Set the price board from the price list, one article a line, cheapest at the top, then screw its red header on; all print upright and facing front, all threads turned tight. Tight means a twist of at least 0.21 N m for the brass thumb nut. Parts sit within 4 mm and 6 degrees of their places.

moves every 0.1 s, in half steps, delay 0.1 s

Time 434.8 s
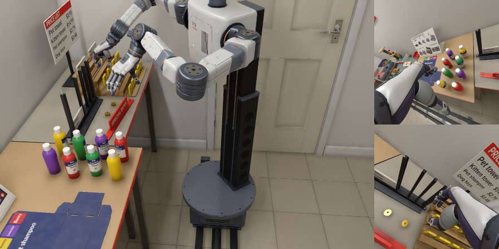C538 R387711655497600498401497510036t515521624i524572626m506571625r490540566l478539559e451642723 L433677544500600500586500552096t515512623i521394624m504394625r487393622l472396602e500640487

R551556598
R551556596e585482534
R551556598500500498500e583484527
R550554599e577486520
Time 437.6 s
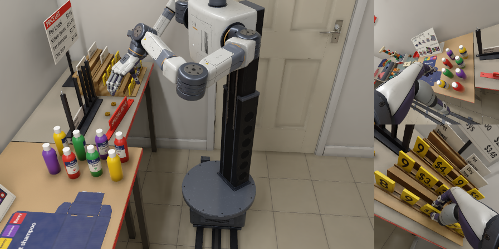C538 R415755710499600500400499510005t515534625i525554627m506555626r490540566l478539559e489646735 L433677544500600500586500552096t515512623i521394624m504394625r487393622l472396602e500640487

Rt501512496i498493497m500497497r500500499l500500499
Rt502521493i498489497m500494496r500500497l501500498
Rt503526489i497487495m499491494l501501497
Rt502524490i496486494r500500497
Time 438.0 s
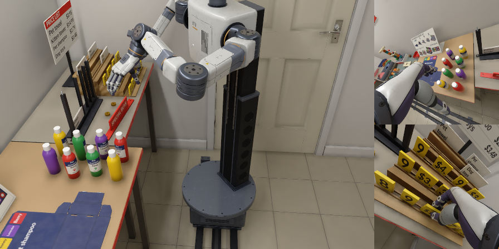C538 R415755710499600500400499510003t515536625i525553627m506554625r490540564l479539558e489646735 L433677544500600500586500552096t515512623i521394624m504394625r487393622l472396602e500640487

Rt502524490i495485494m499489495r500500497l501501497
Ri497489496l501499498
hold
hold
hold
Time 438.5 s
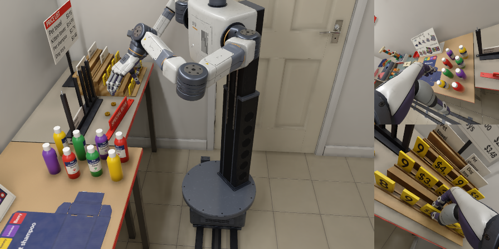C538 R415755710499600500400499510002t515536624i525553627m506554625r490540560l480539555e489646735 L433677544500600500586500552096t515512623i521394624m504394625r487393622l472396602e500640487

hold
Ri497490496
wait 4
R500470500
R500438498
R493410487
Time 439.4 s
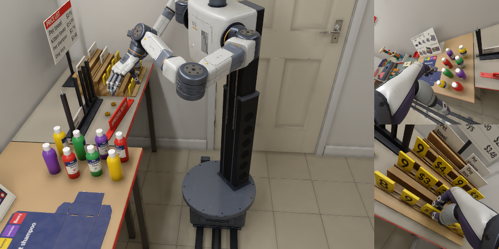C538 R415753710499600500400499510002t515536624i525554626m506554625r490540560l480539555e489645735 L433677544500600500586500552096t515512623i521394624m504394625r487393622l472396602e500640487

R482404469502500500500
R465414443
R452432423504500499500e460480496
R444444415504500501500
